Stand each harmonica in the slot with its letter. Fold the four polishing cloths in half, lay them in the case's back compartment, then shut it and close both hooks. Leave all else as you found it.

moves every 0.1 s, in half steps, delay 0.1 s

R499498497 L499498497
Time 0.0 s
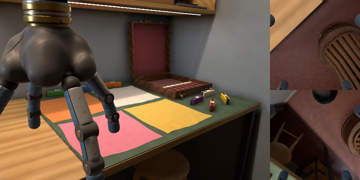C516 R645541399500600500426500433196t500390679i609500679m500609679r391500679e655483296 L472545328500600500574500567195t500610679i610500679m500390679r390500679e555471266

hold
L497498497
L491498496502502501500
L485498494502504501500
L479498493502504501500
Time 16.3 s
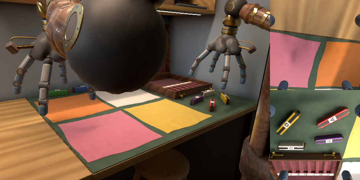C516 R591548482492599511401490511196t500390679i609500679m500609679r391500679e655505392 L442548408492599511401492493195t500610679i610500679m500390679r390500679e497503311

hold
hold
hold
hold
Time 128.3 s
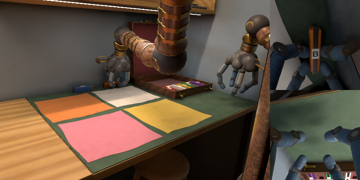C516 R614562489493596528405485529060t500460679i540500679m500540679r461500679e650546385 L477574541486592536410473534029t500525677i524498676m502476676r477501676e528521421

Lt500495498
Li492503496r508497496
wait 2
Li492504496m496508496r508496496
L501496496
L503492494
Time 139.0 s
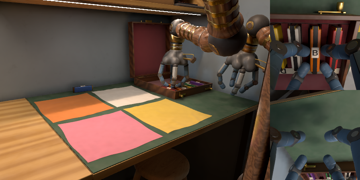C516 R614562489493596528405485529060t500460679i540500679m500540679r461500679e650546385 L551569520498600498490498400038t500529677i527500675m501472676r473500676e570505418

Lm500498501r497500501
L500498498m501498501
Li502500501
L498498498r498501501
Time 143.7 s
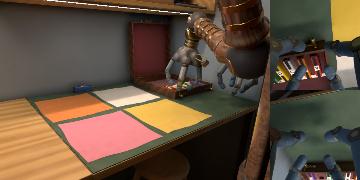C516 R615562489493596528405485529060t500460679i540500679m500540679r461500679e655528379 L556562496487598516468511406060t500540679i540500679m500460679r460500679e571514383

L486492502
L479490503502500502500e485506506
L473486506504500503500e479508507
L466484509504500503500e476508509
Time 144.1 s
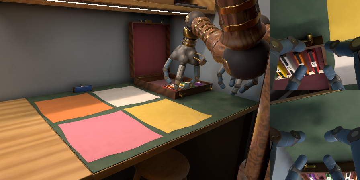C516 R615562490493596528405485529060t500460679i540500679m500540679r461500679e655528379 L552560497486598517468512406060t500540679i540500679m500460679r460500679e569515384

L462482508504502503500e476510510
L456480507505502505500e472512508
L452478507505502505500e469512507
L451478505505502505500e464512509
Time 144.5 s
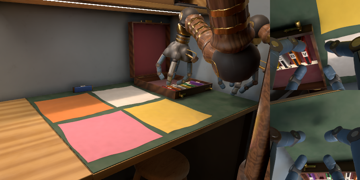C516 R615562490493596528405485529060t500460679i540500679m500540679r461500679e655528379 L544556500484596521466514407060t500540679i540500679m500460679r460500679e563517385

L449478504505502507500e461514506
L445478502505504507500e459516506
L444476497505504507500e457516503
L446478494505504507500e453516501
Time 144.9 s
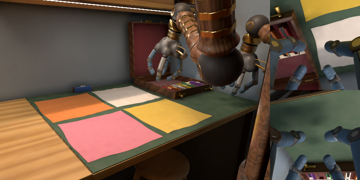C516 R615562489493596528405485529060t500460679i540500679m500540679r461500679e655528379 L532551501479595524463515408060t500540679i540500679m500460679r460500679e555521387

L449480492503506507500e452516497
L451484488503506507500e452516495
L458486485503506507500e453516491
L464488482503506509500e453516489
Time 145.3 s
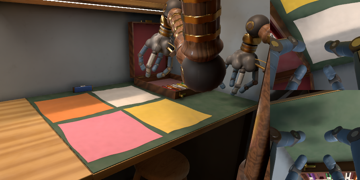C516 R614562490493596528405485529060t500460679i540500679m500540679r461500679e656528379 L521547499476593527459516410060t500540679i540500679m500460679r460500679e544524386

L471492479501506508500e456516485
L475496476501506506500e458516483
L482502473499508506500e459514479
L486504470499508506500e461512476
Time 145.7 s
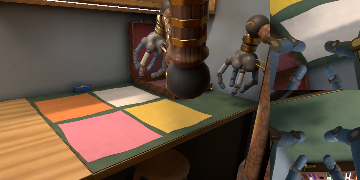C516 R615562489493596528405485529060t500460679i540500679m500540679r461500679e655528379 L515546495472591530453514413060t500540679i540500679m500460679r460500679e534528382

L491508466497508504500e464512472
L496512461495508503500e466512470
L500516458495508503500e471512467
L507518457496510501500e475512466
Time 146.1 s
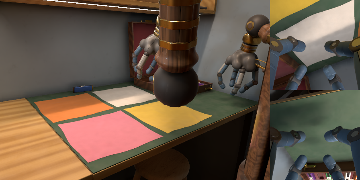C516 R615562489493596528405485529060t500460679i540500679m500540679r461500679e656528379 L513548488470591529447510416060t500540679i540500679m500460679r460500679e526531376

L509520455494510499500e479510464
L513520453494508499500e481508465
L517520452494508499500e485508465
L519520452492508497500e489506466
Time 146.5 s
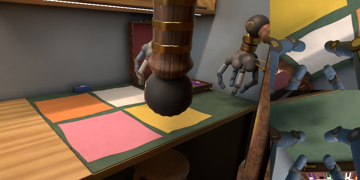C516 R615562489493596528405485529060t500460679i540500679m500540679r461500679e655528379 L516553478472592528441506419060t500540679i540500679m500460679r460500679e521533367

L522520451493508495500e493504467
L521518453493508495500
L525516455493506495500
L527514458495506495500
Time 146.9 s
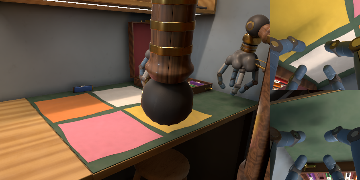C516 R615562489493596528405485529060t500460679i540500679m500540679r461500679e655528379 L521558467477594524437504423060t500540679i540500679m500460679r460500679e519535359

L526514460495506495500
L524512461495506495500
L523508467495504495500e507502479
L521508471495504495500
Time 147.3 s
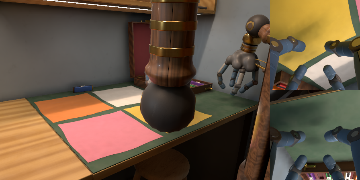C516 R615562489493596528405485529060t500460679i540500679m500540679r461500679e655528379 L527560459481596522433504426060t500540679i540500679m500460679r460500679e518535352

L523506469495504495500
L523504471497504495500
L515502480499504496500
L510502487
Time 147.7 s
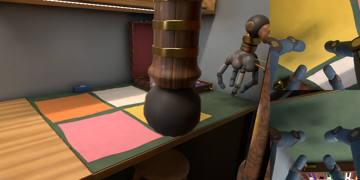C516 R615562489493596528405485529060t500460679i540500679m500540679r461500679e655528379 L532562454484597520432503427060t500540679i540500679m500460679r460500679e520536348

L505502491
L503500494498500500500
hold
hold
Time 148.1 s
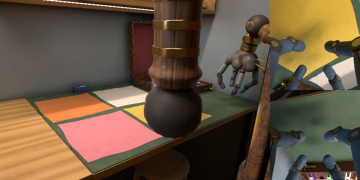C516 R615562489493596528405485529060t500460679i540500679m500540679r461500679e655528379 L533562452485597519431503428060t500540679i540500679m500460679r460500679e520536347

hold
L495498495
L491498493500502500500
R495498495 L482500487500506500500
R489498494500502502500 L469500481500510502500
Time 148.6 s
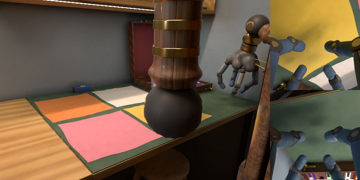C516 R615562489493596528405485529060t500460679i540500679m500540679r461500679e655528379 L532562452485597519431503428060t500540679i540500679m500460679r460500679e520536346

R477498492499508504500 L456498471497514504500
R463496490497512506500 L445498465497518504500
R448496486495516507500 L437500460497520504500
R434496484495520509500 L435500460497520504500
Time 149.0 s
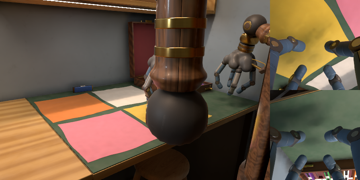C516 R610562488492596527407483534060t500460679i540500679m500540679r461500679e654529379 L523562447485597519423501436060t500540679i540500679m500460679r460500679e520535339

R424498482495522509500 L435498460497520504500e511494455
R416498481494524511500 L433498459497520506500
R412496478494524513500 L432500457497520506500
R414496479494524513500 L432500455497522506500
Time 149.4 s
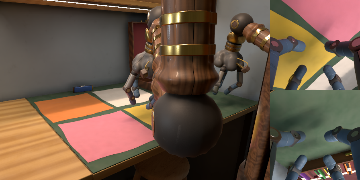C516 R593561485490596524416478550060t500460679i540500679m500540679r461500679e648531383 L508562438486597519414498449060t500540679i540500679m500460679r460500679e522534329

R414496481494526513500 L434498457497522506500
R414496481494526511500 L435500460497520506500
R413498485494524511500 L435500460497520506500
R412498491496524512500 L436500458497520506500
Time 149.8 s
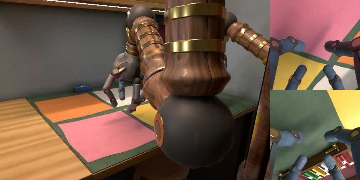C516 R573561480486596523430474567060t500460679i540500679m500540679r461500679e641533388 L493562429486597520407494465060t500540679i540500679m500460679r460500679e523532321

R413500497496522512500 L435498460497520506500
R413500501498522512500 L435498460497520506500
R415500503498522510500 L435498460495520505500
R417498503498520510500 L436500458495520505500
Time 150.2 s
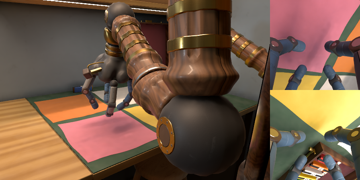C516 R554561480482596523446471579060t500460679i540500679m500540679r461500679e632535395 L479562420486597520402490481060t500540679i540500679m500460679r460500679e523531315

R415500503498520510500 L439500460497520506500
R414500505498522510500 L445498463497518504500
R414500505498522510500 L456498471497514504500
R412500505498522510500 L467498479499510504500
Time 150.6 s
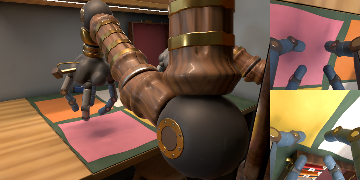C516 R534561481480595525462469587060t500460679i540500679m500540679r461500679e622535403 L465562411486597519401487496060t500540679i540500679m500460679r460500679e523531313

R414500505498522510500 L480498487499506504500
R414500505498522510500 L491498493
R414500505498522510500
R416498507498522510500 L500498498500500500500
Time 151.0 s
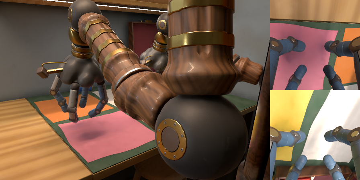C516 R514562482479594527480469593060t500460679i540500679m500540679r461500679e610534411 L459562408486597519401485502060t500540679i540500679m500460679r460500679e522530313

R416498509498520510500
R415500513498518510500
R418500518499514508500
R424498523499512506500
